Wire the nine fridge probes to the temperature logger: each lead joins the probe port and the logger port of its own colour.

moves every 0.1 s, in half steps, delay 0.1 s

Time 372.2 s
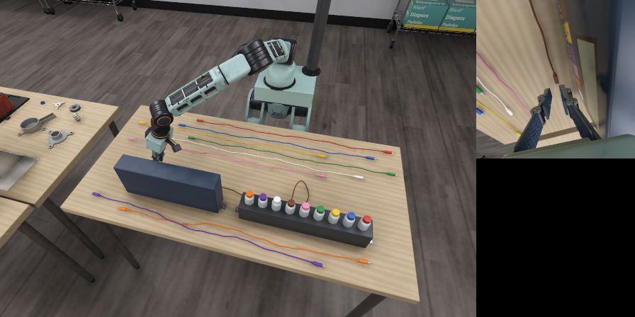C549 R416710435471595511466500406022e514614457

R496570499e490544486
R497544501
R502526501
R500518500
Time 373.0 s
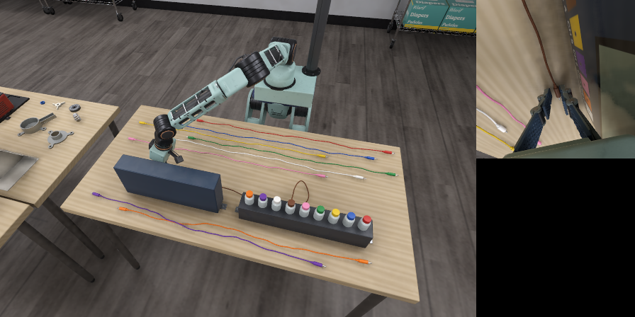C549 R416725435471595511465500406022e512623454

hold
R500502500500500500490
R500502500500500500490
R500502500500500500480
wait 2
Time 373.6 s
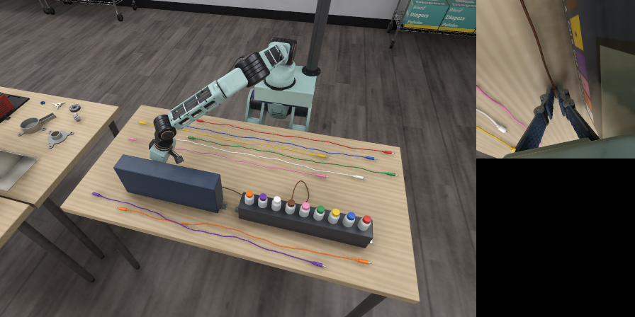C549 R416725435471595511465500406011e512623454

hold
R500496500500498500500
R500486500500494500500
R500474500500484500500
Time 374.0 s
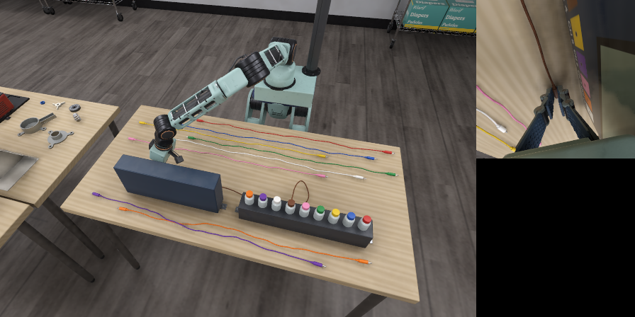C549 R416725435471595511465500406010e512622454

R501464503500474500500
R503458503500468500500
R507456504501464498500
R514458502501462498500
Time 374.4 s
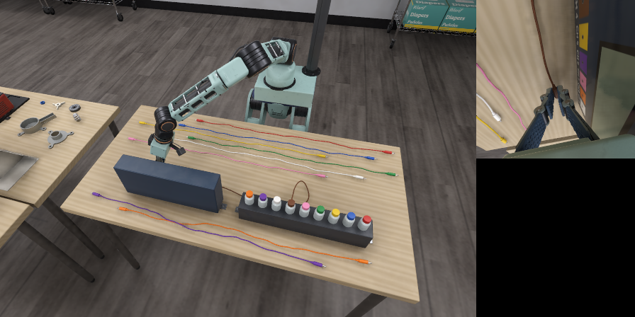C549 R416718435469595505482500402010e513614457

R521462500501462498500
R529468501501462498500
R535474501501464498500
R540480500501464498500
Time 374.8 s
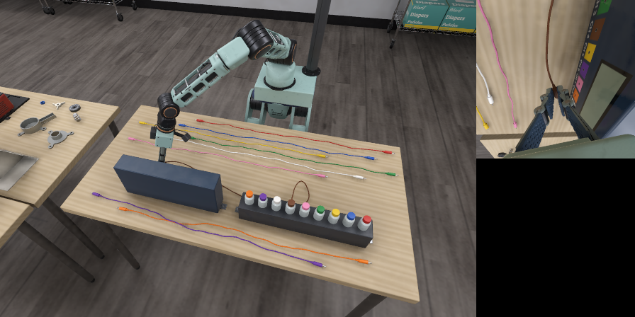C549 R421710436470595497512500401010e514601464

R543488497501462498500
R545492497501462498500
R545496497501462498500
R545498497501464498500
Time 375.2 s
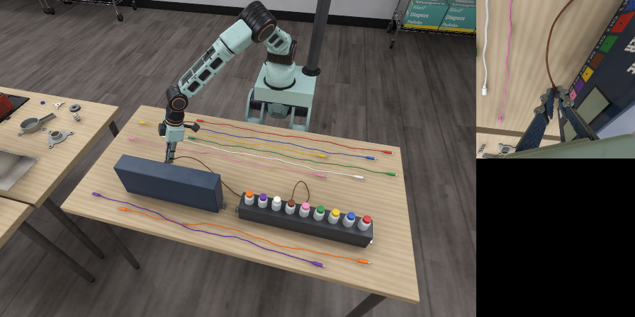C549 R430707435473596489539500408010e516591471

R545500497501464498500
R545502495501462498500
R544504493500462500500
R542510488500462500500
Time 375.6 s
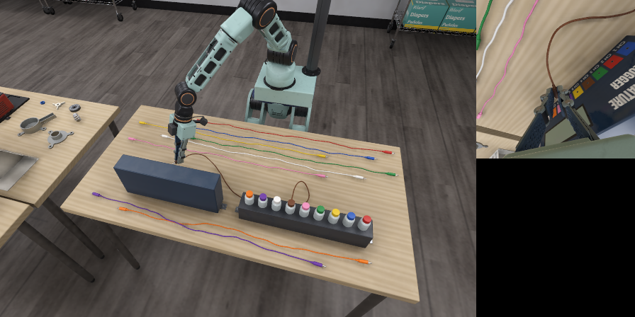C549 R440706435478596482564500423010e516584479

R540514481501464498500e492494512
R533520477501462498500e486504506
R521524473501462498500
R509526471501464498500
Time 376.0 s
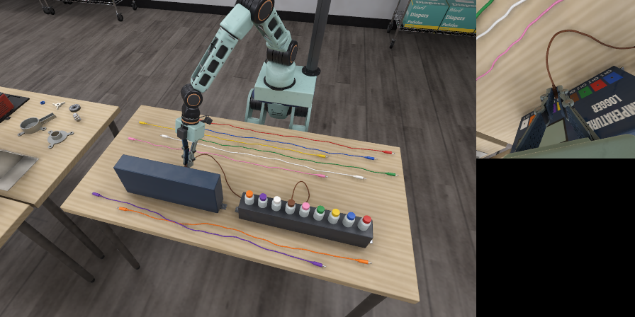C549 R449709431484596477583500444010e514583482

R499526470500466500500
R497522476498470499500
R497516482498478499500
R497508491500488500500
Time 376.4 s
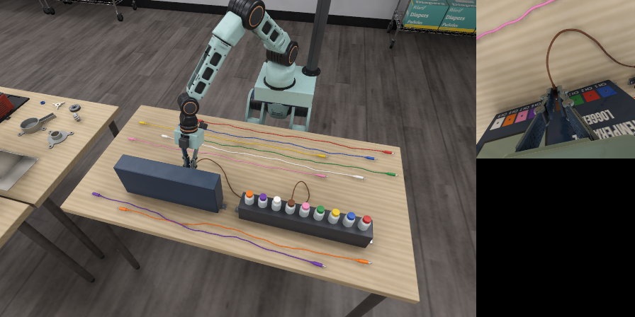C549 R449715425491596474595500467010e507587481

R497502495
hold
hold
hold
hold
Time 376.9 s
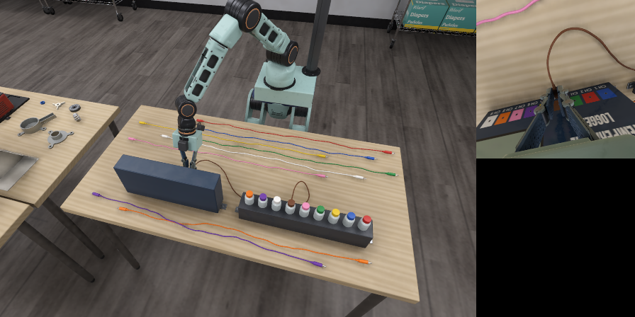C549 R449716423493596473596500473010e505589481

R499500497499498502500
R498500493
R497500489
R496502486
R496500486498500499500
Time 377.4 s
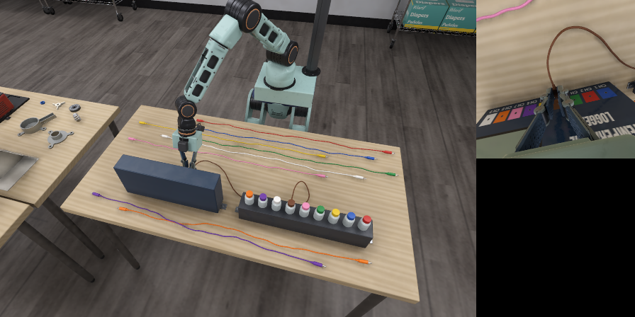C549 R448716422492596473596500473010e505589480

R497500489
R497500491
R497500491
hold
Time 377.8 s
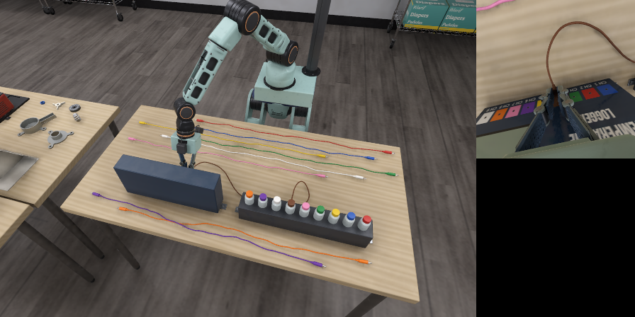C549 R448716420492596472596500473010e504591479

R499500496
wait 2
R497500489
R496500480
R494500473
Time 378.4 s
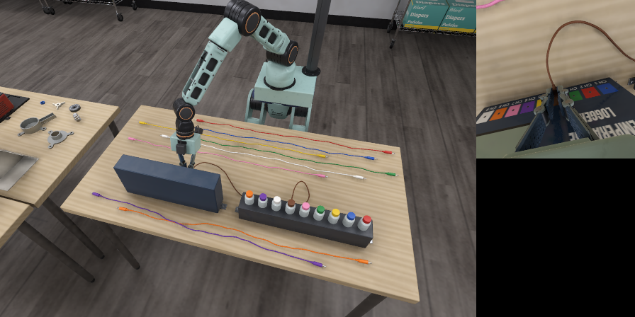C549 R447716419493596473596500473010e504591479

R493500470
R493500470
R496500478
R499500489
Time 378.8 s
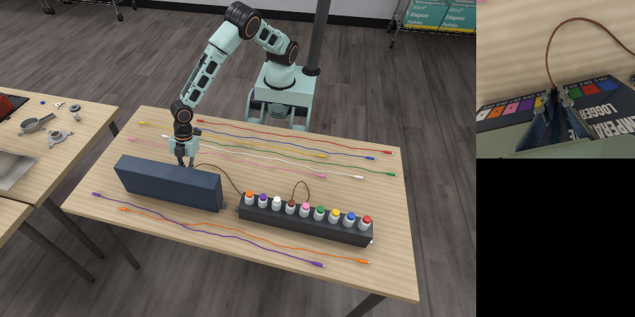C549 R447716417493596474596499473011e504593477

R501500498
R501500503
R503498503
hold
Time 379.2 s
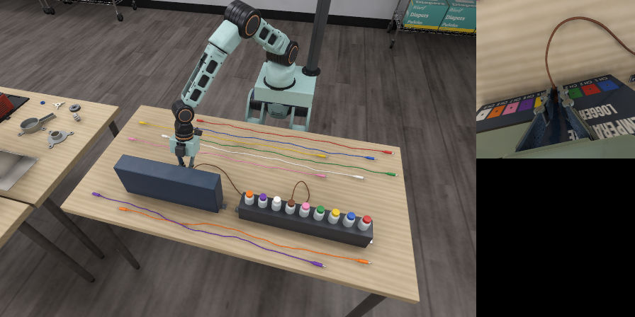C549 R447716417492596473596500473010e504592478

hold
hold
R503498503500500500511
hold
hold
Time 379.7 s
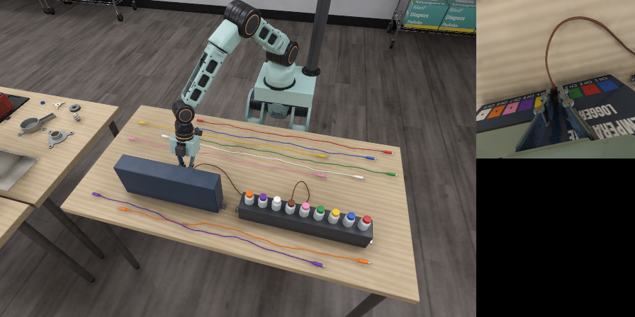C549 R447716417492596472596500473013e505592478

hold
R499492504501502498500
R501478511500506500500
R494464525500514500500
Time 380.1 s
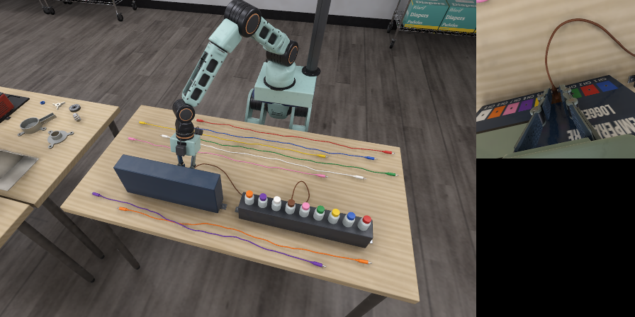C549 R447716418492596472596500473022e505591478

R480456542500526500500
R460464553500534500500
R444482558500536500500
R430496562500538500500
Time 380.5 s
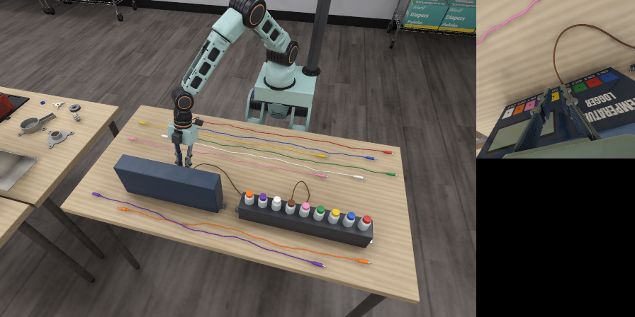C549 R443707426487596474590500456022e509586482

R428502561500540500500
R429504559500540500500
R429504559500538500500e482518490
R429504559500538500500
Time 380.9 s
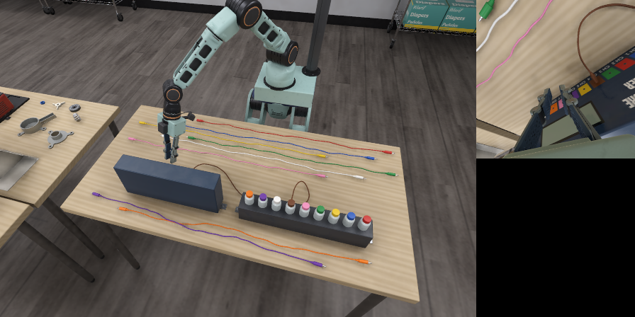C549 R428707439480596478573500432022e505587483

R429504557499538502500
R428504561501540503500
R428504563501540503500
R431504558499538502500
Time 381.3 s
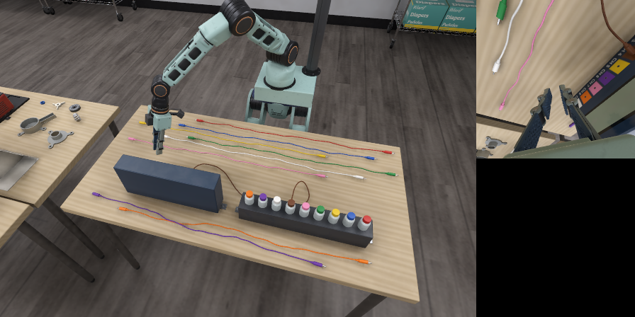C549 R412708452475596485550500413022e500592481

R429504559499540502500
R429504559499538502500
R430504562500538500500
R430504562500540500500
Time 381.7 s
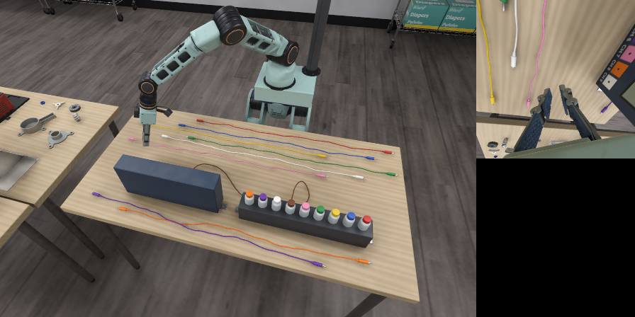C549 R396709465471595493523500403022e493599481

R431504558499538502500
R434504555501538503500
R439502554501540503500
R451502541499534502500
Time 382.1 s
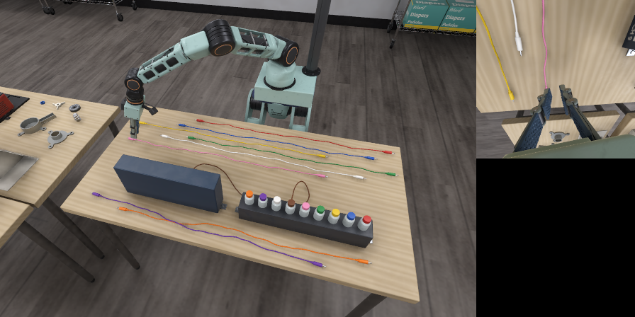C549 R381709478470595502493500400022e484610482

R462502534499524502500
R474502521499514502500
hold
hold
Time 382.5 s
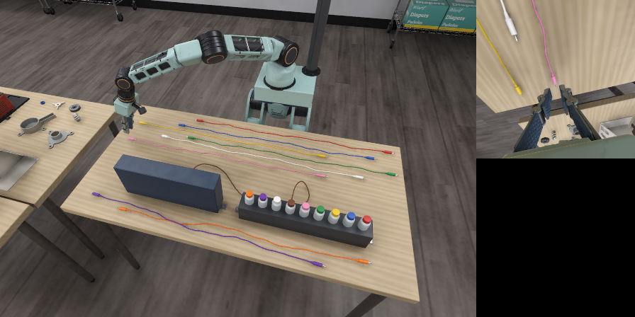C549 R373710486471595508473500404022e477618484

hold
hold
hold
R502536501500502500500
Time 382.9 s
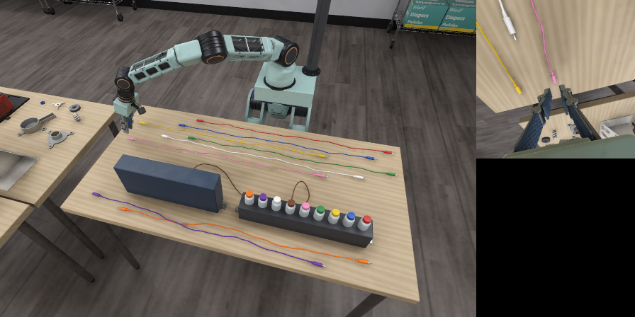C549 R372710486470595508473500404022e477618484

R503570499
R501570498e493540489
R500544500
R500526500
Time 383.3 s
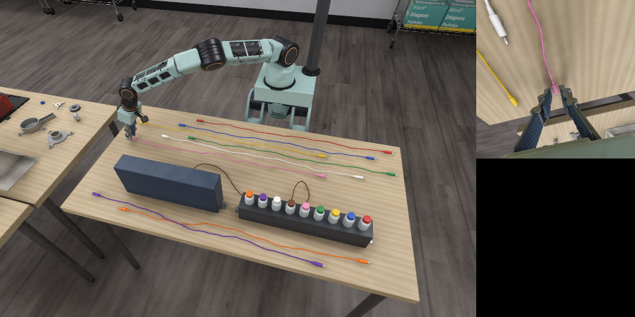C549 R373722486470595508472500404022e476624483

R500520500
hold
hold
R500502500
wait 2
R500502500500502500478
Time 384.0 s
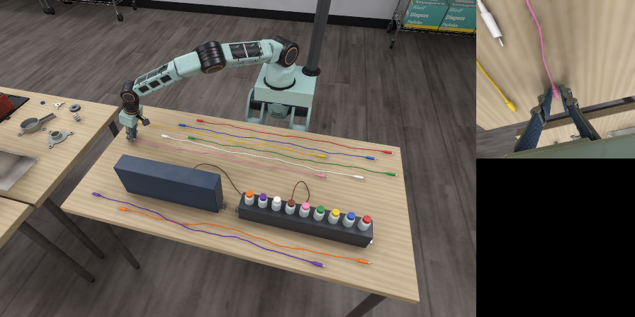C549 R373725486470595508472500404022e476627483

hold
R500502500500500500500
hold
hold
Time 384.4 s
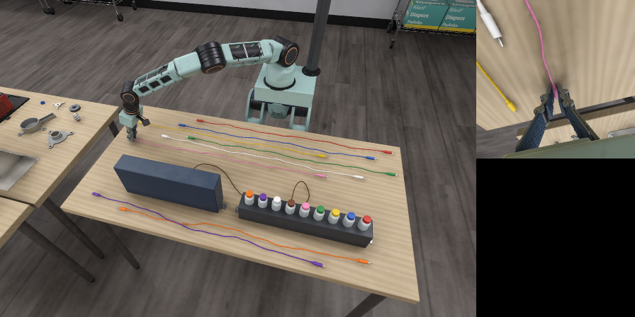C549 R373725486470595509472500404011e476627482

hold
R500492500500498500500
R500478500500492500500
R501460498500484500500
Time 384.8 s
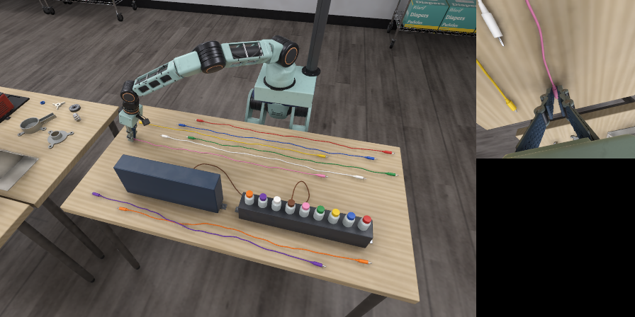C549 R373724485470595508473500404010e476626482

R503446497501476498500
R512440489501470498500
R524444478501466498500
R536454467500464500500
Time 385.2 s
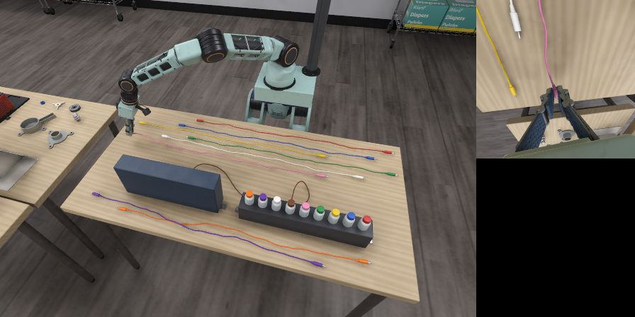C549 R375713484470595502492500400010e478617485

R544468459500464500500
R552482456501464498500
R552492454501464496500
R552498454501464498500
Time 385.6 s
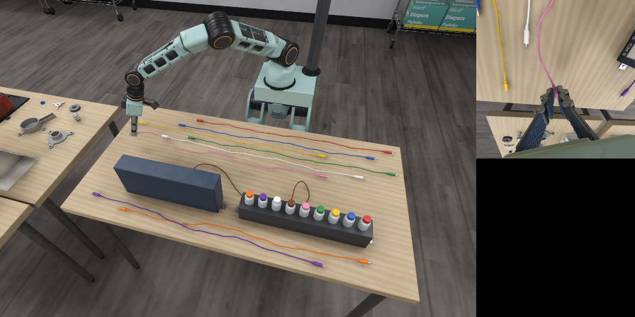C549 R385706475470595494520500402010e485605485

R553500452501464498500
R555500452501464498500
R555500452499466497500
R552500454499466497500e521476500
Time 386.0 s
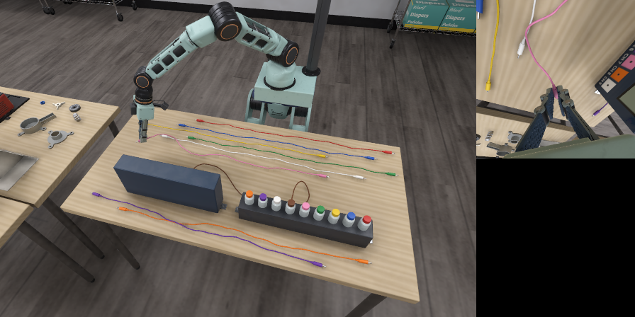C549 R396706464474596487546500411010e490597486

R552498454501464498500
R553500452501464498500
R555502452500464500500
R551502451500464500500
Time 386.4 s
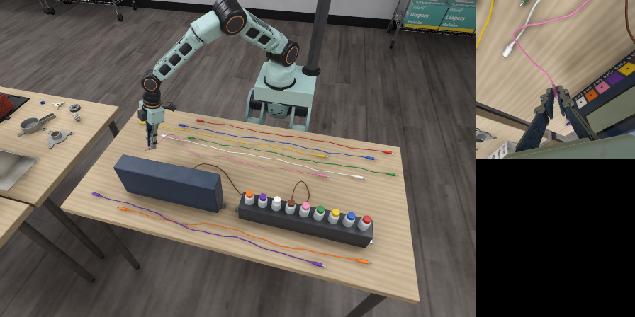C549 R408706454479596480568500427010e494592487

R550506449501464498500
R542512446501464498500
R535522442501464498500
R522528444500464500500
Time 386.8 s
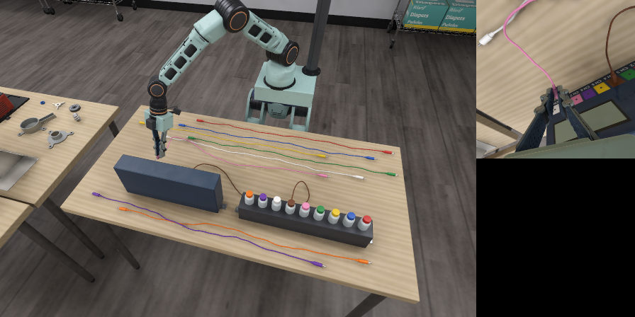C549 R418708442485596476586500448010e496591487

R507532450500466500500
R497530461498472499500
R494524471498480499500
R497514484500488500500
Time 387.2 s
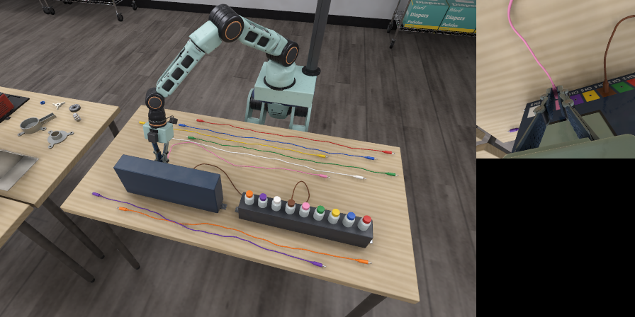C549 R420715432492596473595500470010e491598484

R498506493
hold
hold
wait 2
R498498493499500502500
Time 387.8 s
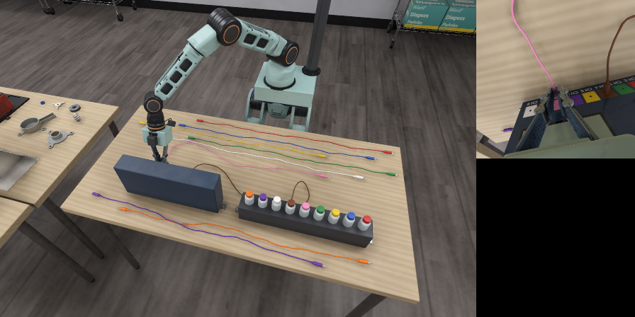C549 R419716431493596473596500473010e489600483

R498496487
R498498487
R497500489
R497500491
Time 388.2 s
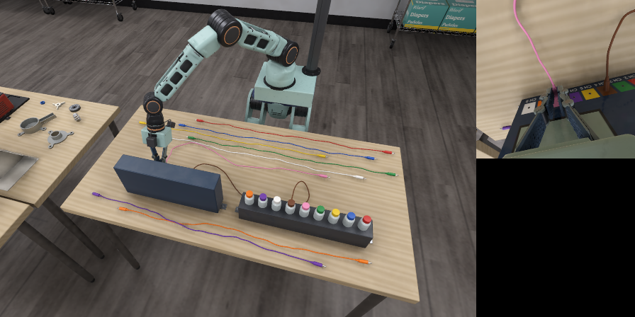C549 R419716429492596473596500473010e490601482

R497500491
hold
hold
hold
R497500489
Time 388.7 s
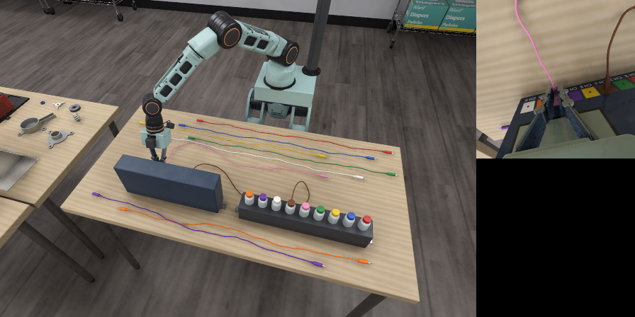C549 R419716427492596473596500473010e489602482

R494500479
R493500475
R493498470
R492498472
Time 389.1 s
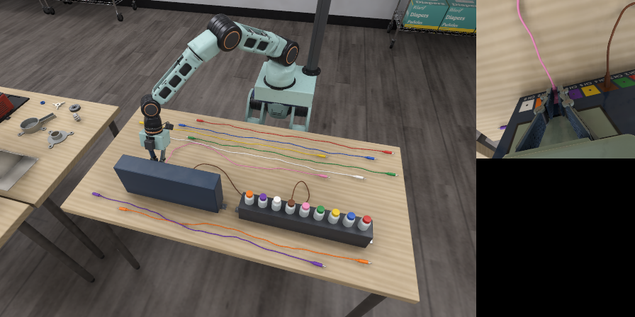C549 R418716425493596474596500473010e489604480

R496498480
R497498489
R501498498
R501498503
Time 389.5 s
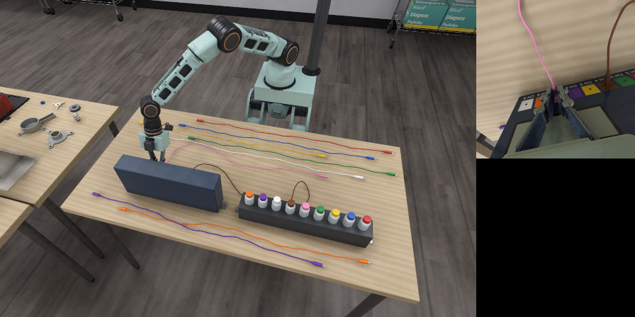C549 R418716425493596474596500473010e489605480

R501496503
R501496503498500499500
hold
hold
